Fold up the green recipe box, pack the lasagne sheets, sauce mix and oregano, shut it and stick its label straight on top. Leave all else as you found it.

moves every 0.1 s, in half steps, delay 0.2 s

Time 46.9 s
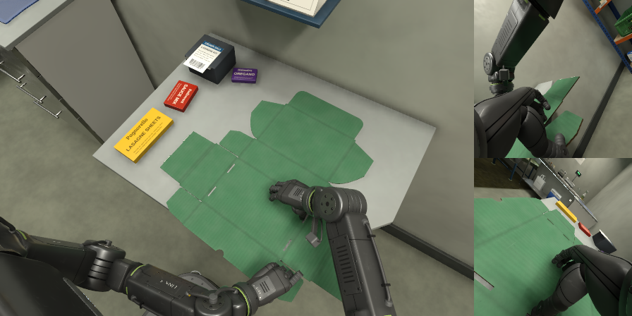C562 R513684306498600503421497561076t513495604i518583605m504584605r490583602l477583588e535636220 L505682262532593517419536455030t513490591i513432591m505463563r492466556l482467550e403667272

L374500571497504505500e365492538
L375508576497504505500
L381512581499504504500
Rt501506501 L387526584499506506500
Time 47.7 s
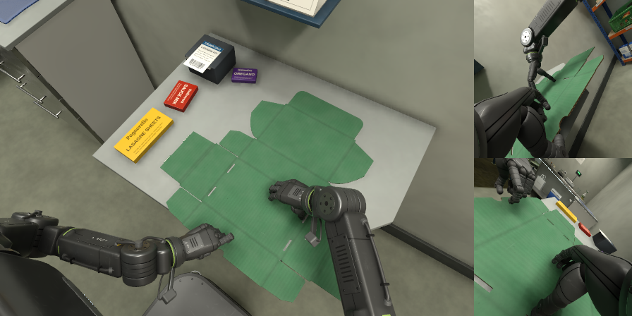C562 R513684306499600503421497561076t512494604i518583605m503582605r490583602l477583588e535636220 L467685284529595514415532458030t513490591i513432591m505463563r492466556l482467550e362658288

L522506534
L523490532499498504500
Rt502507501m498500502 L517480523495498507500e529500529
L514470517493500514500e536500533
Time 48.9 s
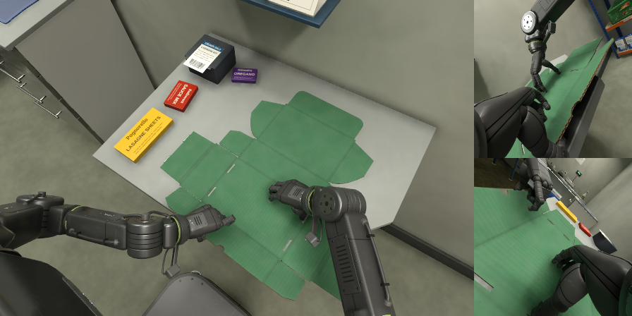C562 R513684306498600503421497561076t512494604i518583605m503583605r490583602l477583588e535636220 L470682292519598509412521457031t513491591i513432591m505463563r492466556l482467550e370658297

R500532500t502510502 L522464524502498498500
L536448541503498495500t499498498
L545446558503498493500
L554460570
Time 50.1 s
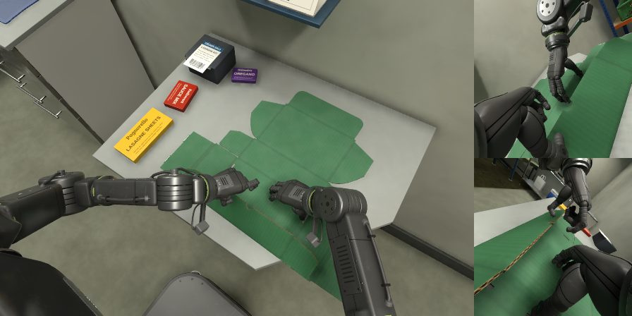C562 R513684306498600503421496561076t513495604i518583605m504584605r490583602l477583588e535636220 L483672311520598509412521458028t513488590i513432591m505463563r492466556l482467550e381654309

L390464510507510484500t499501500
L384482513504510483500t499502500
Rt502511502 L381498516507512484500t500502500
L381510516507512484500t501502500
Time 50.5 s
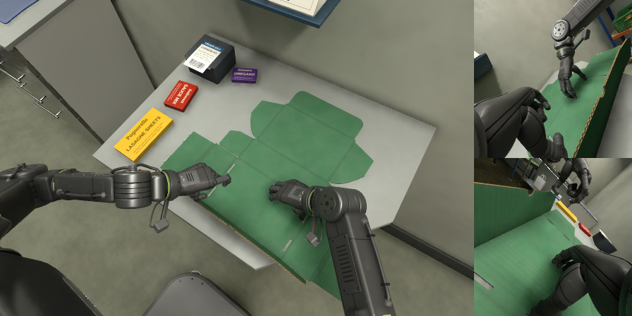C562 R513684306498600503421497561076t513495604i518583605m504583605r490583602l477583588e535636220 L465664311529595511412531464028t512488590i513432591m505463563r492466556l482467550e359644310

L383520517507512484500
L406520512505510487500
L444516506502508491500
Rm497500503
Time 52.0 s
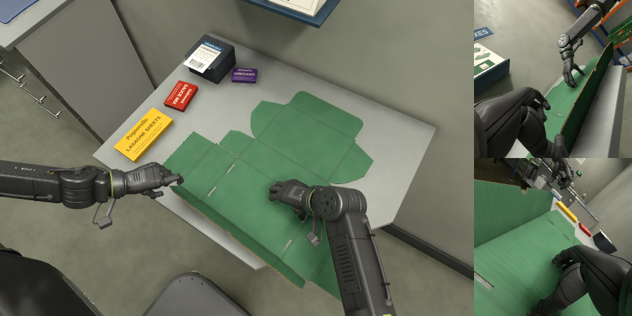C562 R513684307498600503421497561075t514496605i518583605m504584606r490583602l477583588e535636221 L443667314541590513414543472030t513490591i513432591m505463563r492466556l482467550e333618306

R517520539t497508501 L513502532
R517522539t495507500m497496501 L516502535
R514528528t494506500m497494501 L516502537
R509532514t493505500 L516502535
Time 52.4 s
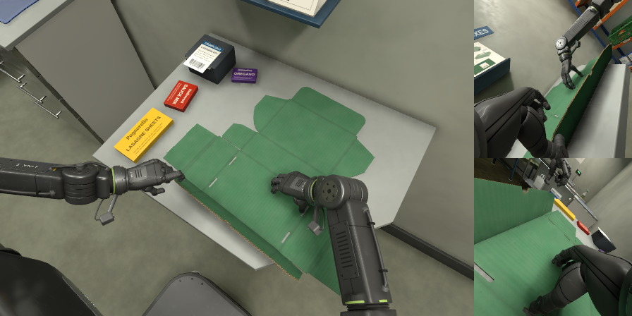C562 R515684313498600502421497561074t517499605i518583605m503588606r490583602l477583588e533635228 L444667317541590513414543472030t513490591i513432591m505463563r492466556l482467550e335618308

R507534505t492505500m497492501
Rt491504500m497491501 L509502514
Rt491504500m498490502
Rt490504500m498490502
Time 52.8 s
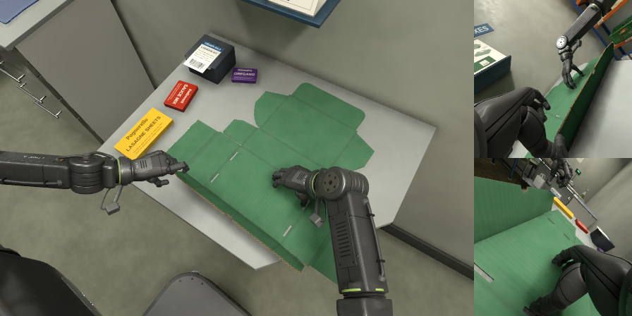C562 R516684315499600502421497561075t517498605i518583605m503587605r490583602l477583588e532635230 L446667322541590513414543472030t513490591i513432591m505463563r492466556l482467550e336619310

Rt489504500m498489502
Ri499500500m498489503
Rt488504500m498488503
Rt488504500i499501500m498487503
Rt487504500m498487503 L509504504
Rt487504500i500501500m498486503 L511504506
Rt486504500
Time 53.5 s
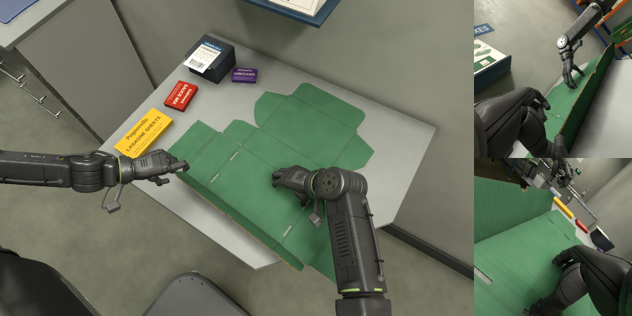C562 R515684315499600502421497561076t516496605i517583605m503586605r490583602l477583588e532635230 L446667322541590513414543472030t513490591i513432591m505463563r492466556l482467550e336619310

Rt486504499m498486502
Rt486504499m499485502
hold
Rt486504499
Rm499485502
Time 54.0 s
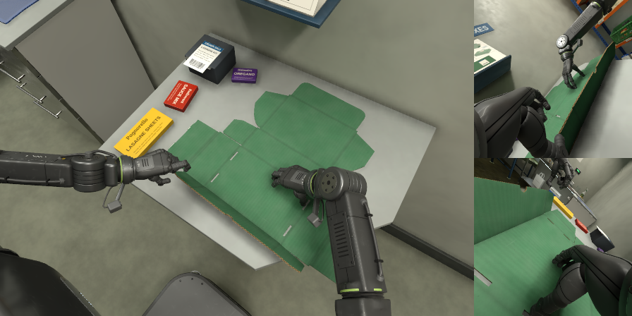C562 R515684315499600502421497561076t514496605i517584605m503585605r490583602l477583588e532635230 L447667322541590513414543472030t513490591i513432591m505463563r492466556l482467550e337620310

R510532500t485504498m499484502 L506508509502502491500
R508532498i500499500 L503518516507502478500
R507532496 L498530521509504467500
Rm500484502 L497538523510504463500
Rt493506500 L502542528508504472500
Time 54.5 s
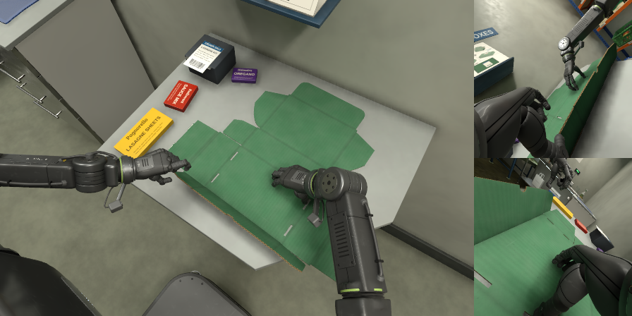C562 R515684316498600503421497561077t507495603i517583605m502585605r490583602l477583588e532635229 L447669324550585515419552475030t513490591i513432591m505463563r492466556l482467550e335624305

Rt494506501m501483503 L520542537
Rt496506501 L540528542503506495500
Rt497506501 L555506543499514504500
Rt498506501 L559490536498524511500
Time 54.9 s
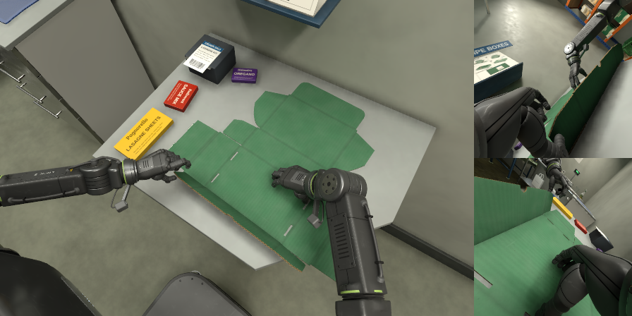C562 R515684315498600504421496562076t507495604i517583605m502584605r490583602l477583588e532636229 L449675329561578517425563479030t513490591i513432591m505463563r492466556l482467550e338634298

Rt499506501 L557482528497530515500
Rt500506501m501482502 L554484521498534517500
Rt501506501m501482502 L554484513498536517500
Rt501506501 L556486504500538518500
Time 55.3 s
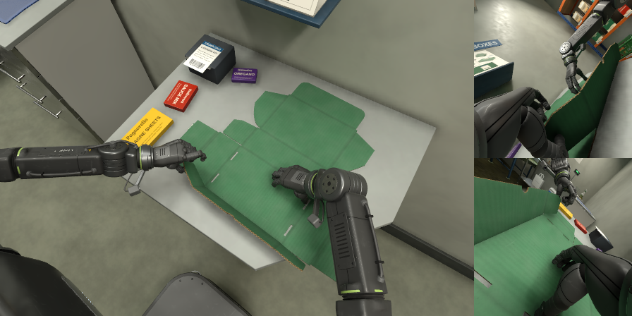C562 R515684316498600504421496561076t508495604i517583605m503584605r490583602l477583588e532636229 L458673333558581506419558490030t513490591i513432591m505463563r492466556l482467550e347625317

Rt501506501 L560488493502540518500e588420583
Rt502507501m501482501 L562492482502542520500e596426573
L561496470503544522500e597434561
Rt503507501m501481501 L557500463505544521500t499499500e603440551
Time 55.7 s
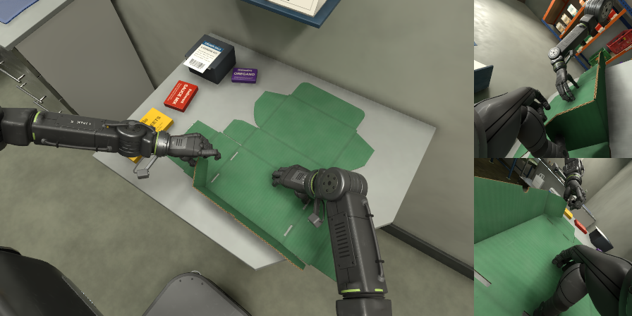C562 R515684316498600504421496561077t509495604i517583605m503584605r490583602l477583588e532635229 L467671332550586495414550509030t513490591i513432591m505463563r492466556l482467550e361612332

Rt503507502 L551504454507544521500
Rt503508502 L546508447506544519500
Rt503508502 L536512439508544519500
Rm500481502 L529516434508544519500
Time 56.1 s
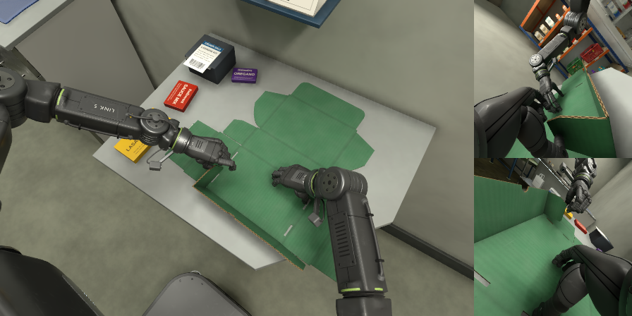C562 R515684316498600503421496561077t511494604i517583605m504584605r490583602l477583588e532635229 L475672325537592486414540532030t512490591i513432591m505463563r492466556l482467550e377603339

Rt504509502 L516520431510542518500
L509516437510540516500t501500500
Rt504509502m499480501 L505480468507522515500
Rt505509502 L506442511506504511500
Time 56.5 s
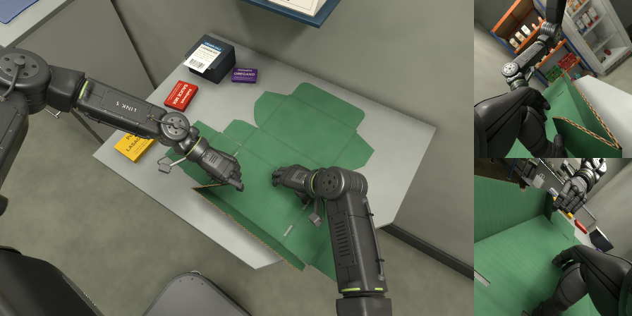C562 R515684316498600503421497561076t511495604i517583605m504584605r490583602l477583588e532635229 L478674314524596484421529554029t512490591i513432591m505463563r492466556l482467550e391597341

L504428556504488509500
L499440588504482509500
Rt506509502 L495468610504480509500
R505532493m499479501 L494490620504482507500
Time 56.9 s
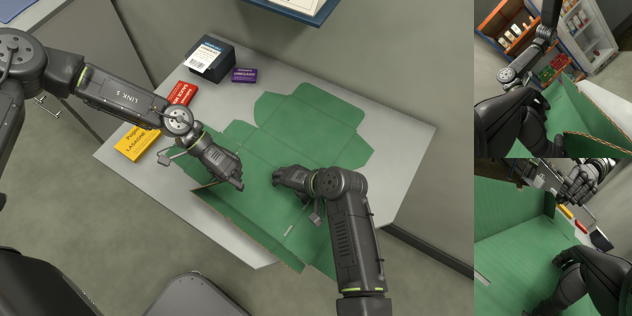C562 R515684316498600503421497561076t511495604i517583605m504584605r490583602l477583588e532635230 L478665319518597487419523554029t513490591i513432591m505463563r492466556l482467550e392586341

L494512622504482507500
L494526620504482507500
Rt507509502 L495536618506480509500
L497544615506480509500
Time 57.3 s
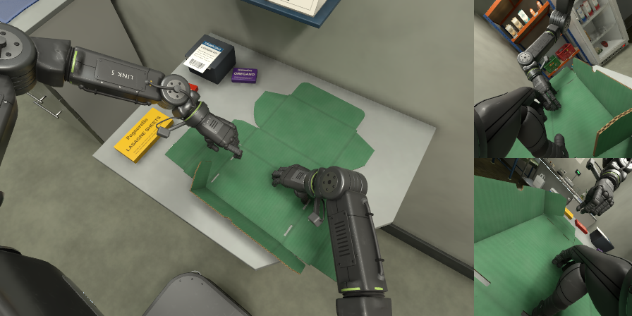C562 R515684316498600503420497561076t511495604i517583605m503584605r490583602l477583588e532635230 L476665339515598490413518546030t513490591i513432591m505463563r492466556l482467550e391586342

L499550615506480509500
Rm499479501 L500556611506482507500
Rt507509502 L506572593506480507500
Rt508509501 L513582571506482507500
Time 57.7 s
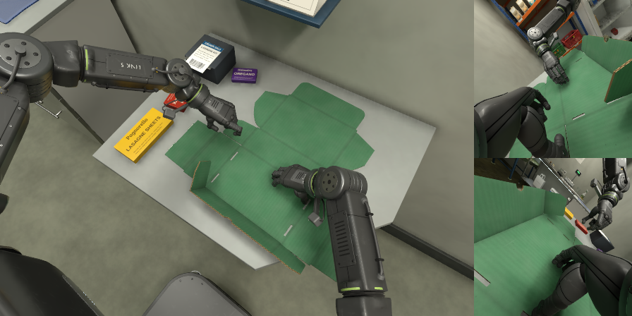C562 R515684316498600503420497560076t511495604i517583605m504584605r490583602l477583588e532635230 L475673359511599494408513536030t513490591i513432591m505463563r492466556l482467550e396593342

L515568542503486505500
Rm499479501
Rt508510502
Rm499478501
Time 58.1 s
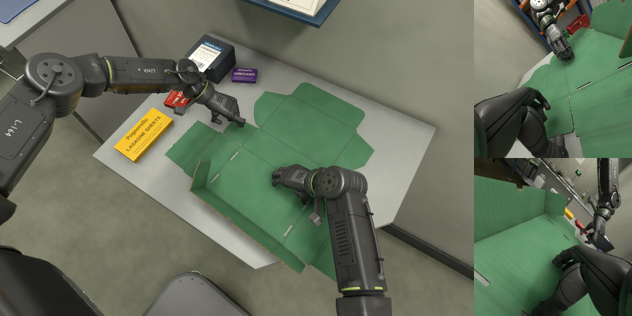C562 R515684316498600503420497560077t512494604i517583605m504584605r490583602l477583588e532635230 L476683368509600496405510529030t513490591i513432591m505463563r492466556l482467550e403603340

L502502500502500502500
Rt508511502
hold
hold
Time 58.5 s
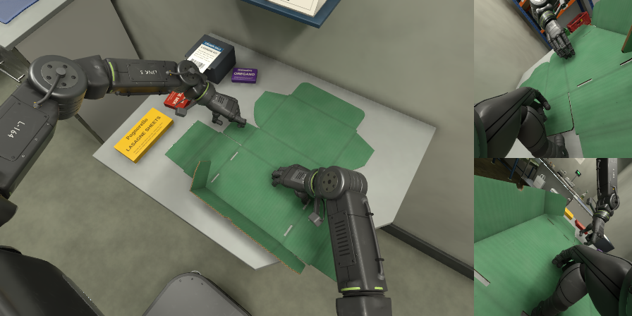C562 R515684316498600503420497560077t512494604i517583605m504584605r490583602l477583588e532635230 L476684368509600497405509529030t513490591i513432591m505463563r492466556l482467550e404603340

Rt509512502
hold
L502500498
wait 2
L502500498
Rt509513502m499477501
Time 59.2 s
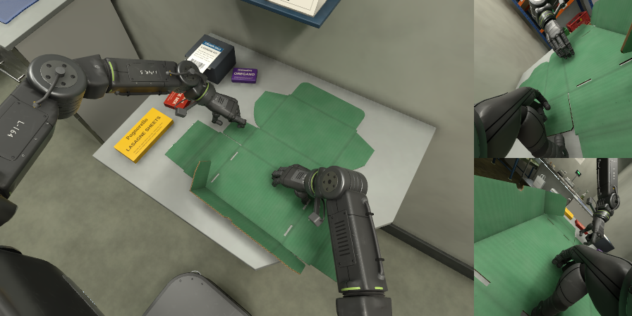C562 R515684316498600503420497560077t512494604i517583605m504584605r490583602l477583588e532635230 L476684368508600497405509529030t513490591i513432591m505463563r492466556l482467550e403602340

L502500500
Rt510513502
L504508499
L507526496
Rt510513502 L511534494500498500500
Rt510514502 L517526492
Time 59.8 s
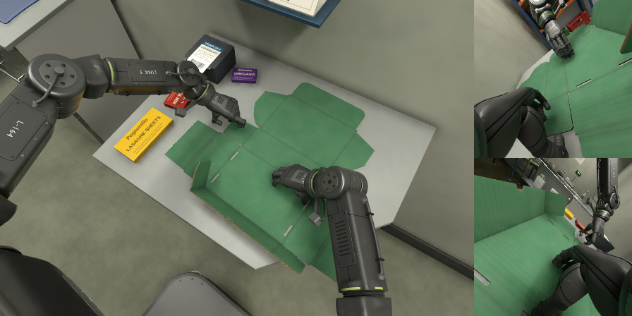C562 R515684316498600503420497560077t512494604i517583605m504584605r490583602l477583588e532635230 L476684368508600497405509529030t513490591i513432591m505463563r492466556l482467550e404603340

L520512487
L520504487
L518498488
L516486488t501500500
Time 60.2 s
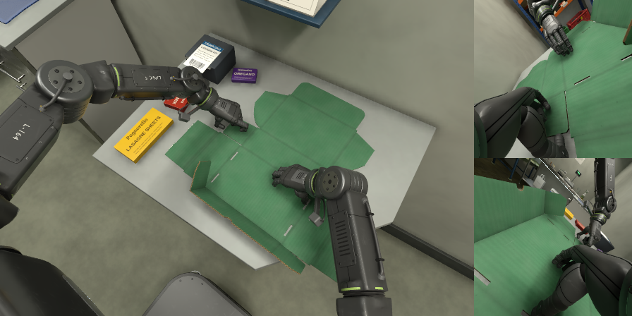C562 R515684316498600503420497560074t512495604i517583605m503581605r490583602l477583588e532635230 L478687367508600498404509528030t512490591i513432591m505463563r492466556l482467550e406605339

Rm500483502 L516468488497500497500
Rm499484502 L519448486495500489500t502497499
Rm499485502 L524438480494500483500t503495498
Rt509515502m499486502 L531436475493500479500
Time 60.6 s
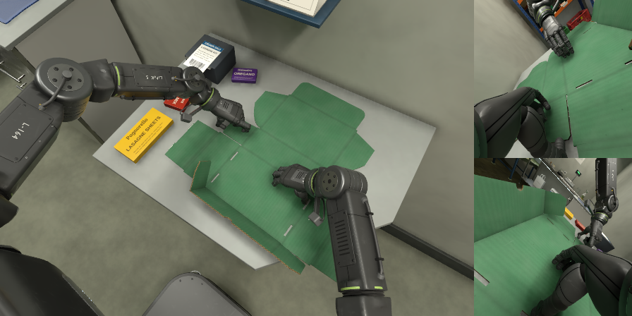C562 R515684316498600503420497560074t513494604i517583605m503578605r490583602l477583588e532635230 L480685366509600497404510528034t511494592i513432591m505463563r492466556l482467550e404602340

Rm499488503 L538444467493500477500t504494497
Rm499490503 L543454464491500475500t505494497
Rt508517502m499491503 L531464473491500477500t505494498
Rm499492503 L502472498492500481500
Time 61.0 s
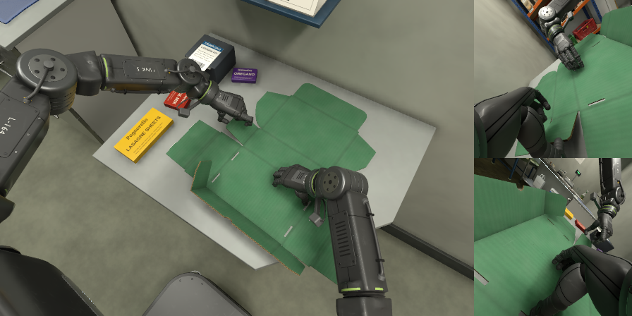C562 R515684316498600504420497560074t514493604i517583605m503577605r490583602l477583588e532635229 L484673363521598495406521527031t511491591i513432591m505463563r492466556l482467550e400599341

Rt507517502m499493503 L467496528495500487500t504499499
Rt507516502m499493503 L439530550499500496500t501502500
Rm499494503 L437554551500500502500t499504501
Rt506515502 L457548536t498504501
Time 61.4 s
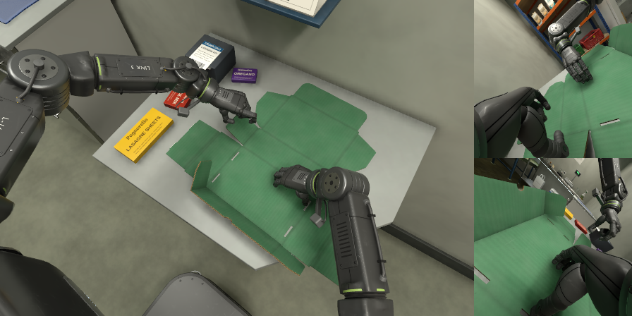C562 R516684315498600504420496560073t514496605i517583605m504579605r490583602l477583588e532635229 L484669363530595491409531527026t515486589i513432591m505463563r492466556l482467550e395601341

Rm499495503 Lt498503501
Rm498496503
Rt505514502m498497503
Rm498497503
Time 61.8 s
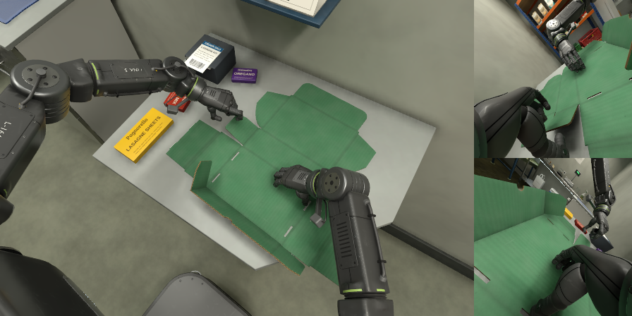C562 R516684315498600503421497561073t514496605i517583605m504579606r490583602l477583588e532635229 L476676368529595491408530527030t513490591i513432591m505463563r492466556l482467550e394605340

Rt505514502m498498503
Rt504514502m498499503
Rt504513502m498500503 L500502502
Rm498501503
hold
Rm498502502 L501502504
Rt503512501m498503502
hold
Rt503511501m498504502 L500502502
L502506502
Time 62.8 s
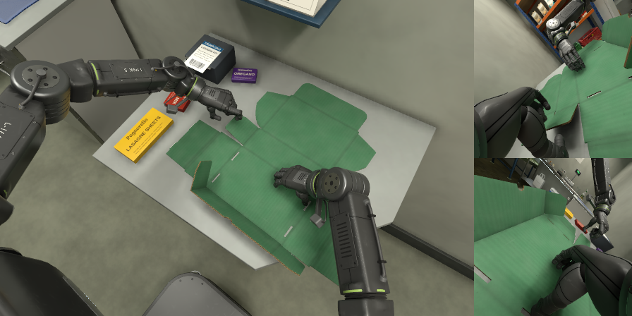C562 R516684315499600503421497561073t514496605i517583605m503580605r490583602l477583588e532635229 L476676368528595492408530527030t513490591i513432591m505463563r492466556l482467550e394605340

Rm498505503 L510534500501502506500
Rt503510502 L523566495503502512500
Rm498506503 L539568481503502512500
Rm498506502 L549544471502502510500
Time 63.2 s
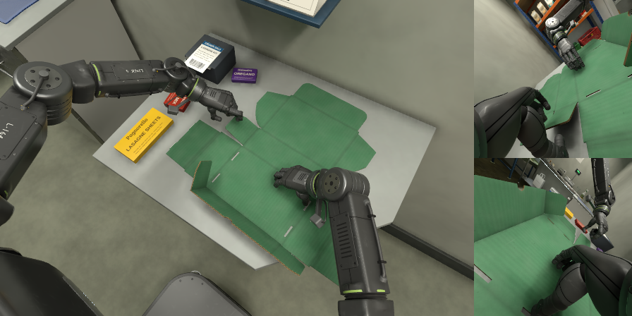C562 R516684315499600503421497561073t513497605i517583605m503581605r490583602l477583588e532635229 L477680368526596492408527528030t513490591i513432591m505463563r492466556l482467550e398608340

Rt502509501m498507502 L546496467504502507500
L539458471504500507500
Rm498508502 L541436471500500500500
Rt502508501 L547436463496500493500
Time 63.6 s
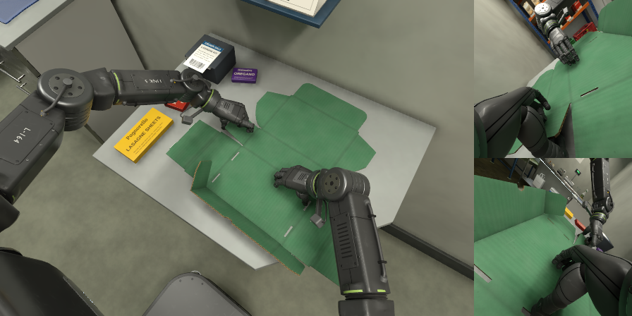C562 R516684315499600503421497561072t513497605i517583605m503581605r490583602l477583588e532635229 L485683363521598494407522529030t513490591i513432591m505463563r492466556l482467550e404607339

Rm498509502 L558454455
Rt502507501 L567474449
Rm498510501 L570500446501500504500t500499499
Rt501507501 L570524446505500511500
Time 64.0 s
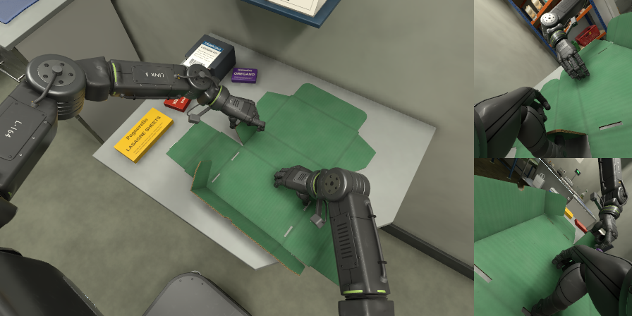C562 R516684315499600503421497561073t513497605i517583605m503581605r490583602l477583588e532635229 L493674356524597492407525529031t513491591i513432591m505463563r492466556l482467550e405601340

Rm498511501 L563552451507500521500
Rt501506501 L550564458508500525500
L515526466507504521500
Rm498511501 L473468471505508511500
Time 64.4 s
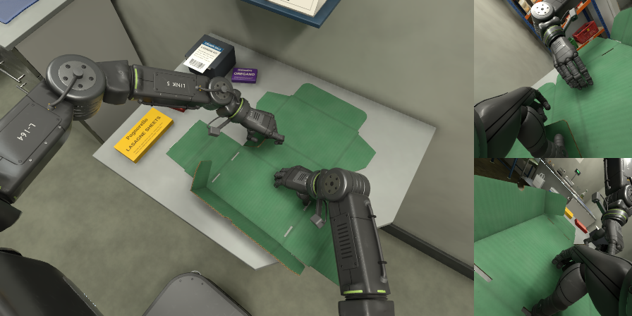C562 R516684315499600503421497561072t513497605i517583605m503582605r490583602l477583588e532635229 L504680347514599495406515529029t513490591i513432591m505463563r492466556l482467550e419601336

Rt501505501m497512501 L432430480503512503500
Rt501504501 L402424493500514502500
L385444509498514500500
Rt502503501 L376464523498516500500
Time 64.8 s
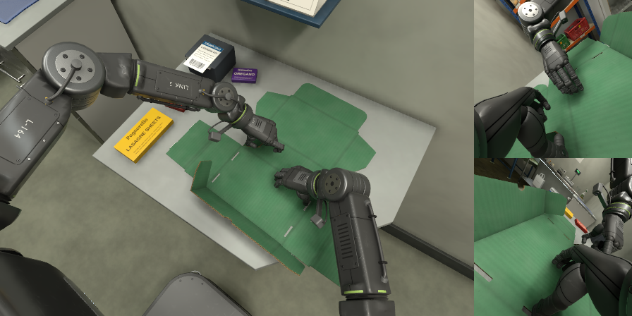C562 R516684315499600503421497561072t513498605i517583605m503582605r490583602l477583588e532635229 L496673343509600497407510535029t513489591i513432591m505463563r492466556l482467550e413590339

Rm498513501 L375486538498516500500t500501500e387500515
L376502552498516502500e389522508
Rt502503501 L378518561498516502500
Rt502502500 L380526567498516502500
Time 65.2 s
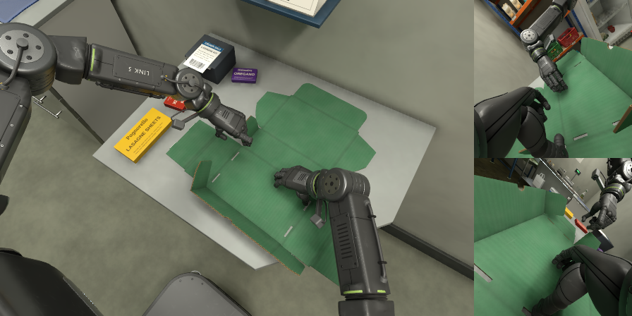C562 R516684315499600503421497561072t512497605i517583605m503581605r490583602l477583588e532635229 L476668347509600496410510543030t513490591i513432591m505463563r492466556l482467550e395587342

Rm498514500 L382532569498514502500
Rm498515500 L388538570500514500500
L403560562500514500500
Rt502502500m498515500 L421580552500514500500
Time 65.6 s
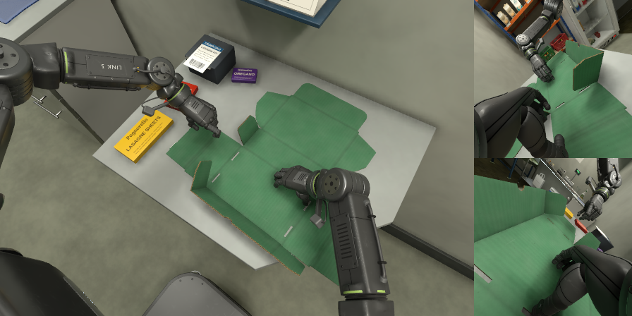C562 R516684315499600503421497561073t513497605i517583605m503581605r490583602l477583588e532635229 L457673358508600495414509550030t513490591i513432591m505463563r492466556l482467550e382593341

Rt502501501 L450570533500510502500
Rm498516500 L473542518500506502500
hold
hold
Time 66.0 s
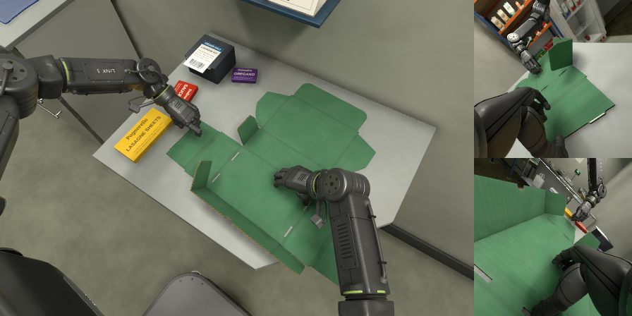C562 R516684315499600503421497561073t513496605i517583605m503581605r490583602l477583588e532635229 L446683364508600495417509556030t513490591i513432591m505463563r492466556l482467550e381601340

Rt502501500
Rt502500500
Rm498517500 L504510501
Rm498517499 L505528497
L511536494
Rt502500500m498518499 L514528491
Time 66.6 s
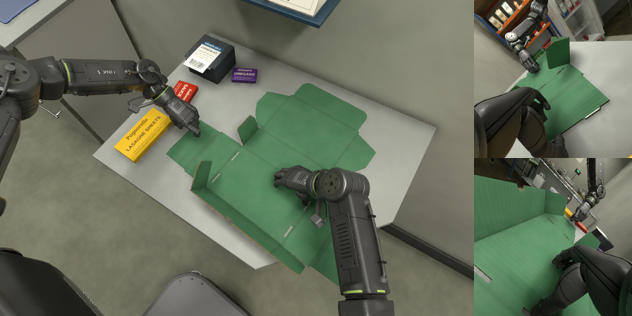C562 R516684315499600503421497561073t513496605i517583605m503581605r490583602l477583588e532635229 L446684364508600495418509556030t513490591i513432591m505463563r492466556l482467550e382602340

L518514488
Rt502499500 L519506486
L518500488
L514486491
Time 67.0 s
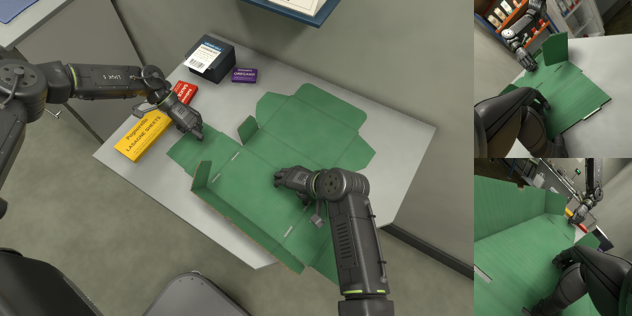C562 R516684315499600503421497561073t513497605i517583605m503581605r490583602l477583588e532635229 L448687362507600495417509556030t512490591i513432591m505463563r492466556l482467550e383603340

Rm499517499 L514468491495500497500t501498500
L518446488492500492500t501496499
Rt501501500m499512500 L524436480489500486500
Rt501502500i501501500m500501501 L533434472486500481500t501493498
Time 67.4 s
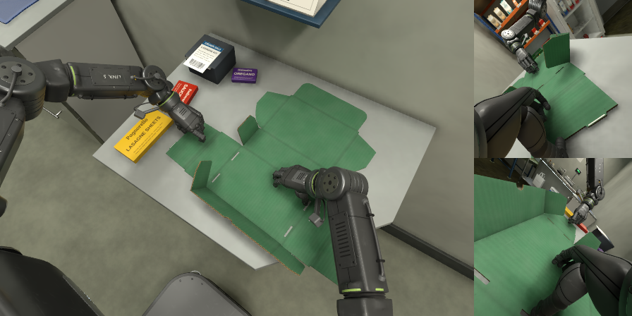C562 R516684316499600503421498561079t513494604i517582605m503588604r490583602l477583588e532635229 L449685362508600495417510556034t513494592i513432591m505463563r492466556l482467550e382601340

Rm501489501 L542440466485500479500t501492497
Rm501487501 L549450461485502479500
Rt501504501i501502500m501488500 L536462470486502481500t501490496
Rm501490501 L505470495486502483500t500491497e489504498
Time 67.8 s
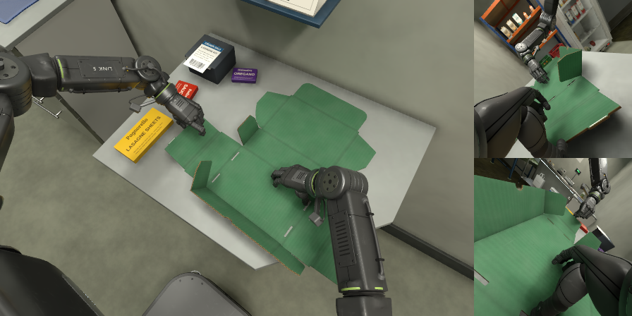C562 R516684316498600502421497561081t513493604i517582605m503593605r490583602l477583588e532635230 L453673359518598489419521554035t513495592i513432591m505463563r492466556l482467550e378598340

Ri502503500m501490501 L473488524
Rt502504501m501489501 L456508540t500500499
Rm500487501 L453532539498500500500t500504501
Rm500487501 L458548534501500504500t500506502
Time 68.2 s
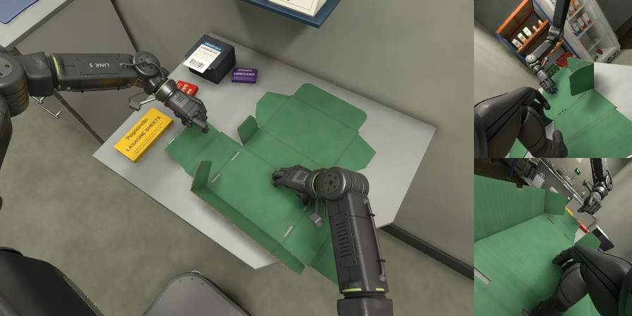C562 R516684315499600502421498561079t513495604i518583606m504589604r490583602l477583588e532635230 L454668358526595483421531553024t513484589i513432591m505463563r492466556l482467550e376599340

Rt501504501m500487501 L467546528
Rm500488502 L480530519
Ri501502499m500488502 L492514510502500502500
hold
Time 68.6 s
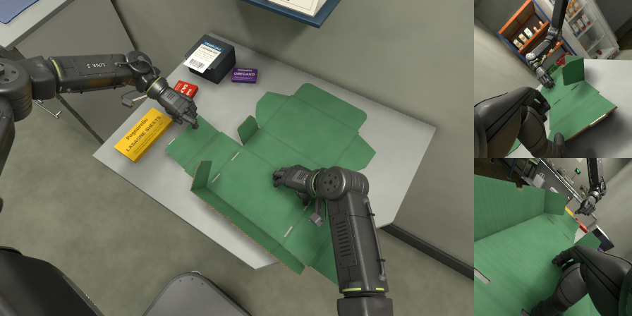C562 R516684316498600502421497561077t513495604i518583606m504585604r490583602l477583588e532635230 L447675364525595483421530553029t513490591i513432591m505463563r492466556l482467550e378603339

Rt501506501
hold
Rt500507502m499489503
Rt500508502
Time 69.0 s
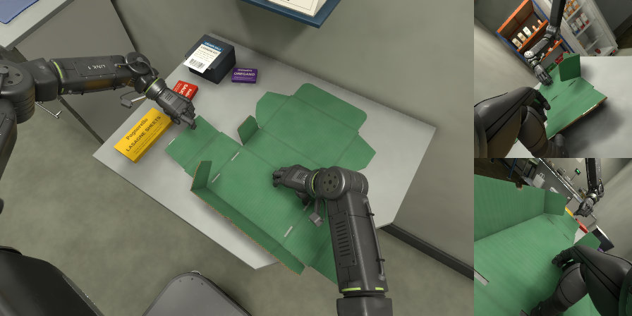C562 R516684316499600503421497561077t513494604i518583605m504584604r490583602l477583588e532635230 L446676364525596484421530554030t513490591i513432591m505463563r492466556l482467550e378603339

Rt500509502i501502499m499488503 L502500500
Rm500489503 L504500499
Rt501510502i500499500 L504500499
hold
Rt501511502i499498501m500489504
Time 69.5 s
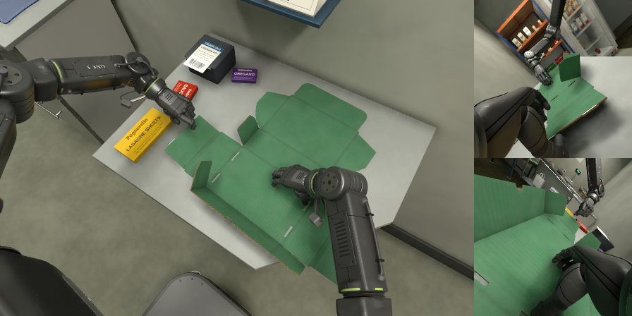C562 R515684316499600503421497561078t513493604i519585604m503583604r490583602l477583588e532635229 L446676364525596484421530554030t513490591i513432591m505463563r492466556l482467550e378603339

hold
Rt501512502
L504504499
L509534496503500505500
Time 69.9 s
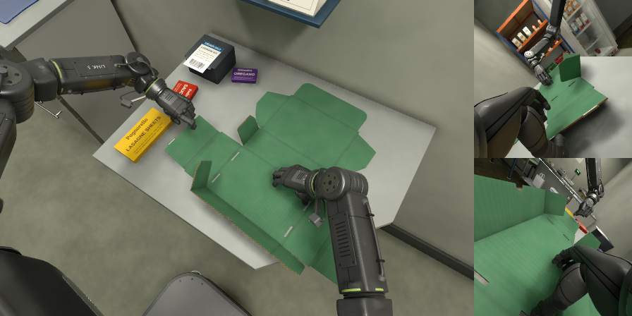C562 R516684316498600503421497561077t513494604i518583605m503584605r490583602l477583588e532635229 L446676364525596484421530554030t513490591i513432591m505463563r492466556l482467550e378603339

Rt501512502 L516568490506500509500
Rm500488503 L532570479506500511500
L544544466
Rt501513502 L552490458500500502500
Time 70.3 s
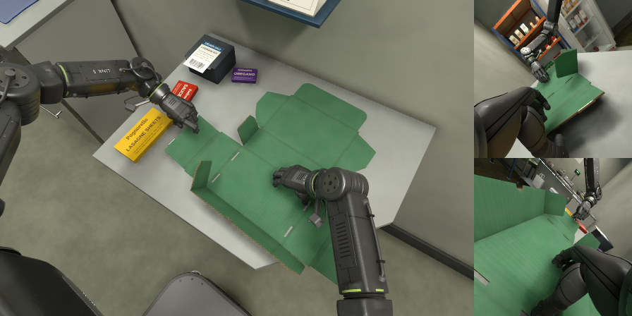C562 R516684316498600503421497561077t513494604i518583605m503584605r490583602l477583588e532635229 L448683363521597486420525554030t513490591i513432591m505463563r492466556l482467550e381606339

L552444456497500495500
L548410457488500484500
L545396455482500475500
Rm500488502 L551398452479500470500
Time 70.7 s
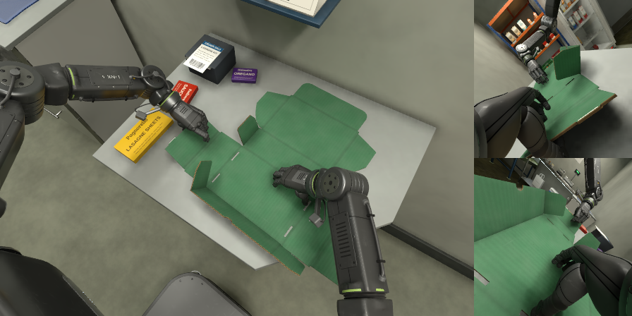C562 R516684316498600503421496561077t513494604i518583605m503584605r490583602l477583588e532635229 L456678356523596485420527554030t513490591i513432591m505463563r492466556l482467550e380603340

L556404447479500470500e484482500
Rt500513502 L568424436485500479500
Rt500514502 L578444428492500492500
L589472419501500504500t501498499
